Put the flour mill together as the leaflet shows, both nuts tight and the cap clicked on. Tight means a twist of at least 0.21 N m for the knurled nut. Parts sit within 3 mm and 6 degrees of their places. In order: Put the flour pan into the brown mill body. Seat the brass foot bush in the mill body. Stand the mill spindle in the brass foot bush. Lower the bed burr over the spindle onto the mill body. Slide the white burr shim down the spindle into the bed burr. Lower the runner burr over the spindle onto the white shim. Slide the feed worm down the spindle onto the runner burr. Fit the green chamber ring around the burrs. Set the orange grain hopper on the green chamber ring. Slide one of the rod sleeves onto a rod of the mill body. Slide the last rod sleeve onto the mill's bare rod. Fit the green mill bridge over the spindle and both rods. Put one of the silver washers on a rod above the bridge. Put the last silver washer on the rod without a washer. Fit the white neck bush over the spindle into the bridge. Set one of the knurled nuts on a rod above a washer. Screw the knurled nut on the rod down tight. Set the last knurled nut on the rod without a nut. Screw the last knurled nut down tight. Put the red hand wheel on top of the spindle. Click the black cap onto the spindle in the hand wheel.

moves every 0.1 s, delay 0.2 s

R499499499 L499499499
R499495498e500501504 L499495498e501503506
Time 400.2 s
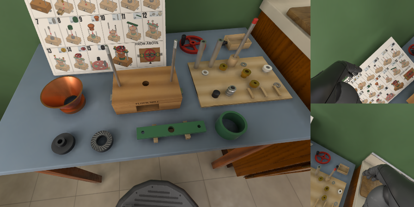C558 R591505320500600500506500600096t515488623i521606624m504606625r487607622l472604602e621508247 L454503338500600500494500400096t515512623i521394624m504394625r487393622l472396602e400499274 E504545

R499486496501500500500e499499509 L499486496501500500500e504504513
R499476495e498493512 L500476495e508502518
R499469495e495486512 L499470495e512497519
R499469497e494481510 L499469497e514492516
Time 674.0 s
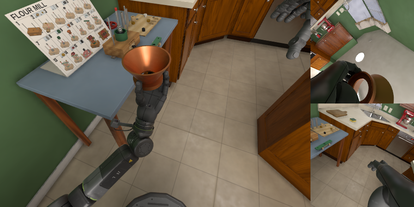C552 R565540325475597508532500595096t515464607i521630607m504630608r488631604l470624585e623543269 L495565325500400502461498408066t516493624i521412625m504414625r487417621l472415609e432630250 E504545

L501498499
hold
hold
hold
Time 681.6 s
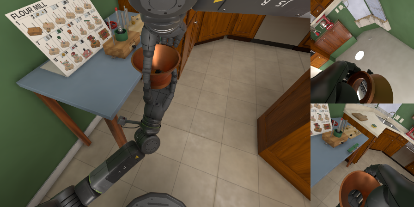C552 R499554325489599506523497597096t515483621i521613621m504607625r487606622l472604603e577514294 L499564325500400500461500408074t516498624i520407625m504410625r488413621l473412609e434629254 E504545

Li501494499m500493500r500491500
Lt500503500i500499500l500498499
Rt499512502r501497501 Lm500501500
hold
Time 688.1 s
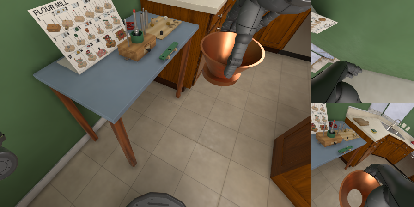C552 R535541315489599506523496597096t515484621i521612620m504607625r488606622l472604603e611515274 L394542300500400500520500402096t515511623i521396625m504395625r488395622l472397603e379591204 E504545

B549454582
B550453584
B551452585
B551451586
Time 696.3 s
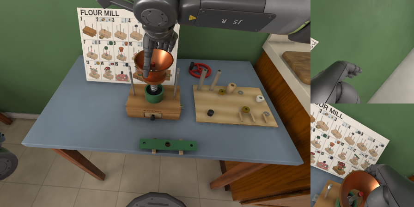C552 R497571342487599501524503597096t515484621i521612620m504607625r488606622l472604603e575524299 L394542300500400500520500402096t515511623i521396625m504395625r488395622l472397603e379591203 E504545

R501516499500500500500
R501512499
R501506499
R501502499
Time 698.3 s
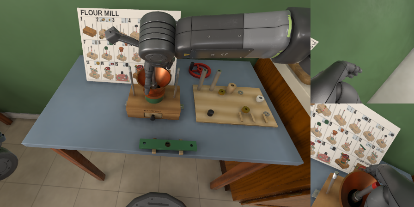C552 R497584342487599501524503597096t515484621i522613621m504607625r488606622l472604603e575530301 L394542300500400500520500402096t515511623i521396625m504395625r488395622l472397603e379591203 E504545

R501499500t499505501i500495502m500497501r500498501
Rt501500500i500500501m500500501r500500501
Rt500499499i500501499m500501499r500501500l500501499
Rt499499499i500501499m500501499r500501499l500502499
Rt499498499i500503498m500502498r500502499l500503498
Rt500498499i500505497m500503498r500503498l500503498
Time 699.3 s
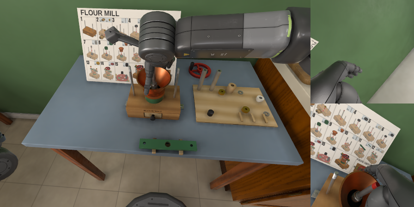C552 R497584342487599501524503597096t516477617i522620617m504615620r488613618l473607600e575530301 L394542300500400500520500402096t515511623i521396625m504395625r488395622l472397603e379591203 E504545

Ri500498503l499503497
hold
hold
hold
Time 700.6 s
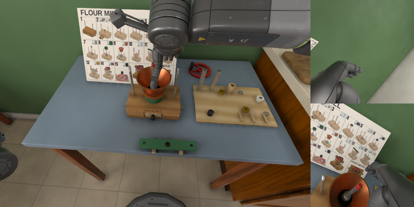C552 R503575341487599501524503597096t515474615i521619616m504619618r488620614l472613596e581525298 L394542300500400500520500402096t515511623i521396625m504395625r488395622l472397603e379591203 E504545

hold
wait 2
Rt500501501i500498502r500499500
Rt500505504i501494505m500496503r499477505l500495504
Rt501509506i502490507m501492505r500438492l502462511
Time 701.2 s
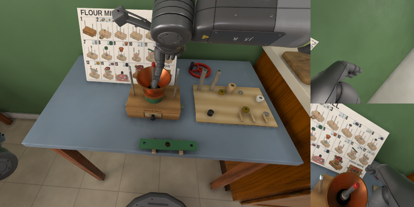C552 R503574341487599501524503597096t515475616i521619616m504619618r488619614l472613596e581525298 L394542300500400500520500402096t515511623i521396625m504395625r488395622l472397603e379591203 E504545

Rt502511506i502489506m502489506r502428465l506433493
Rt500509504m502491505r503451450l506437463
Rr502483466l503468455
Rl502493475
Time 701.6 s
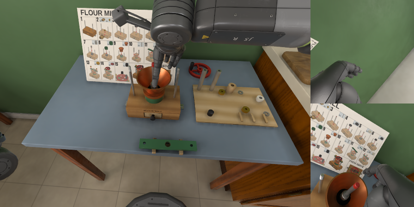C552 R503574341487599501524503597096t516486622i523607624m506608624r489542583l477545589e581525298 L394542300500400500520500402096t515511623i521396625m504395625r488395622l472397603e379591203 E504545

Rr500500498l500500491
R502500500t500503501i500497501m500497500r500500495l501500496
R509500500500499499500t500508501i500492501m500492499
R518502501500498499500t500511501i500489501m500489500r500500497
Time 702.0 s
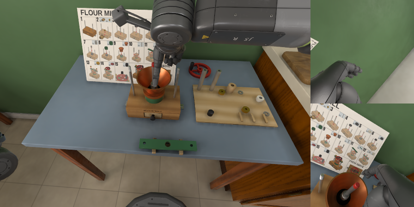C552 R503574341487599501524503597096t515488623i523606624m507606625r490540569l478538561e582525298 L394542300500400500520500402096t515511623i521396625m504395625r488395622l472397603e379591203 E504545

R533503504500497498500t500512500i500488500m500488500
R545505507500496497500t500511500i500488500m500487500
R554506512500495496500t500512500i500488500m500488500
R556507518500494496500t500514500i500488500m500488500
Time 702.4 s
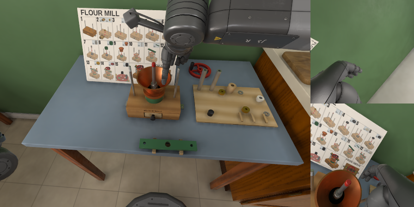C552 R511575342489599500522502598076t515501624i523592625m506593625r490540566l479539559e587526296 L394542300500400500520500402096t515511623i521396625m504395625r488395622l472397603e379591203 E504545

R554507526500494496500t500513500i500488500m500488500
R551506532500494495500t500511500i500489500m500489500
R548506537501494495500t500501500i500499500m500499500
R544506538501495496500t500506499i500497499m500497499r500501498l500501499
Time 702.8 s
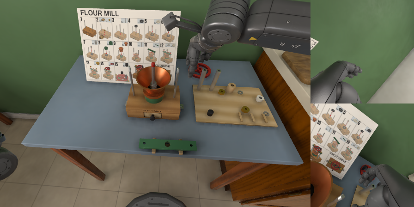C552 R533578351495600499513501599041t515519624i523574625m506575625r490540566l479539559e603531289 L394542300500400500520500402096t515511623i521396625m504395625r488395622l472397603e379591203 E504545

R535510531501496497500t500502500i500498500m500497500r500501500l500501500
R524514521501497498500i500498500m500498500
R512517510t500506499i500495499m500496499r500500499l500500499
R505516503t500501500i500499500m500499500r500499500l500499500
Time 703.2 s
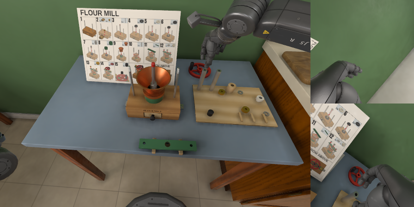C552 R547582363500600500507500600035t515522624i523572625m506572625r490541566l479540559e606535287 L394542300500400500520500402096t515511623i521396625m504395625r488395622l472397603e379591203 E504545

R501509500t500506499i500498500m500497500r500500499l500500499
Rt500497501i500502501m500501501r500500501l500500501
hold
hold
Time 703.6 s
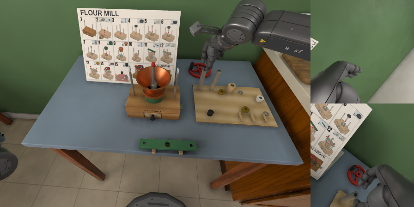C552 R548587364500600500507500600029t515526624i523570625m506570625r490540565l478539559e607537287 L394542300500400500520500402096t515511623i521396625m504395625r488395622l472397603e379591203 E504545

Rt500499500
R501501499t500502500i500497500m500498500
R501507500t500506499i500497499m500498499r500500499
R501514500t500502500i500498500m500498500r500499500
R501517500r500499500
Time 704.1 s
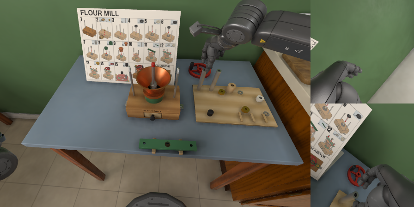C552 R548587364500600500507500600033t515523625i523571626m506571625r490540566l478539559e607537287 L394542300500400500520500402096t515511623i521396625m504395625r488395622l472397603e379591203 E504545

R500516500r500500501e499502501
R501510500r500501500e499501501
R500503500500500500500
R501500499
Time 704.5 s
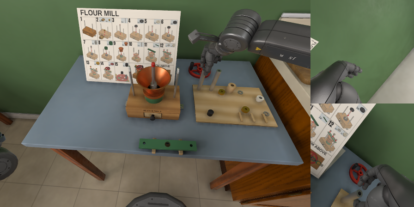C552 R548593364500600500507500600029t515525624i523569626m506569625r490540566l478539559e607539287 L394542300500400500520500402096t515511623i521396625m504395625r488395622l472397603e379591203 E504545

Rt500503500i500496500m500497500
Rt500505500i500494500m500495500
Rt500505500i500494500m500495500
Rt500505500i500494500m500495500
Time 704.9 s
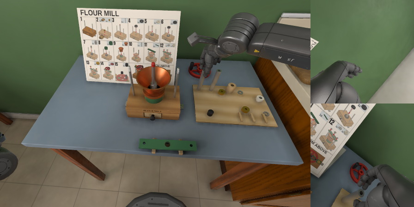C552 R548593364500600500507500600028t515526625i523568626m506568625r490540566l478539560e607540287 L394542300500400500520500402096t515511623i521396625m504395625r488395622l472397603e379591203 E504545

Rt500504500i500494500m500495500
Rt500505500i500494500m500495500
Rt500500499i500497500m500495500
Rt500500499i500499499m500494499
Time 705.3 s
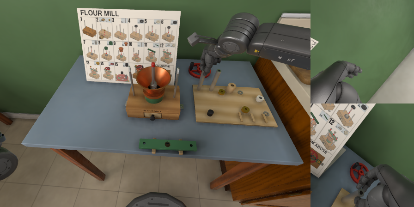C552 R548593364500600500507500600014t515532625i523560626m506561625r490540566l478539560e607540287 L394542300500400500520500402096t515511623i521396625m504395625r488395622l472397603e379591203 E504545

Rt501508498i500495498m500498499r500500499
Rt501516496i499493498m500497498r500500497l501500497
Rt501516496
Rm499495497r500500497
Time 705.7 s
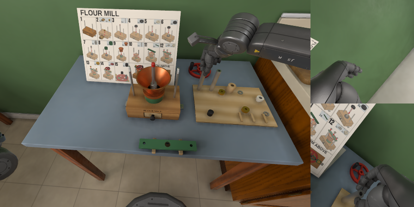C552 R548593364500600500507500600011t515532624i524558625m507558626r490541566l478539559e607540287 L394542300500400500520500402096t515511623i521396625m504395625r488395622l472397603e379591203 E504545

Ri498492497m499494497r500500497l501500498
Rl501501498
Rr500500497l500500498
Rt502514496m500493497l500500498
R501495500i499492497r500501497l500500498
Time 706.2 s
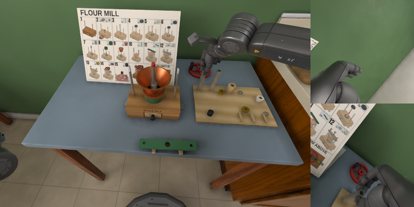C552 R548593364500600500507500600010t515533624i524558626m506559625r490540561l479540555e607540287 L394542300500400500520500402096t515511623i521396625m504395625r488395622l472397603e379591203 E504545

R501489500l500501498
R500479500t502515495r500501498l500501498
R500472499
R496468499r499501498l500501499
R490469499t502515495i498492497
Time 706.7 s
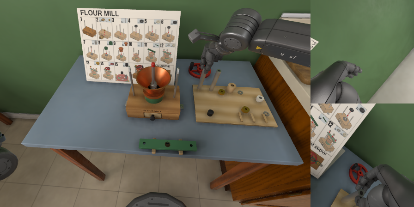C552 R548589364500600500507500600009t515533624i524557625m506559625r490541557l479541552e607537287 L394542300500400500520500402096t515511623i521396625m504395625r488395622l472397603e379591203 E504545

R478469498t502515495r499501499
R466467497t502516495m500492496r500501499
R456466496
R452465496i497491497r500501500
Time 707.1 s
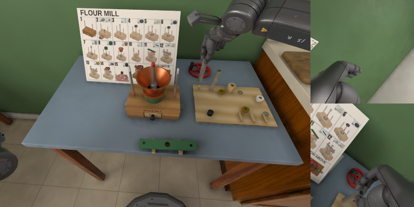C552 R545579364500600500507500600009t515534624i525557625m506559625r490542556l478541551e604533288 L394542300500400500520500402096t515511623i521396625m504395625r488395622l472397603e379591203 E504545

R451464496
R452463496t501517494
R452464495
R453466493
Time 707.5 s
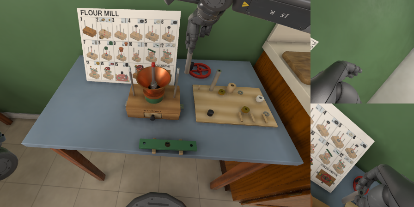C552 R525564362500600500507500600009t516534624i524557626m507558625r490543556l478542551e588524295 L394542300500400500520500402096t515511623i521396625m504395625r488395622l472397603e379591203 E504545

R454467489
R456468482
R459470474
R462472467
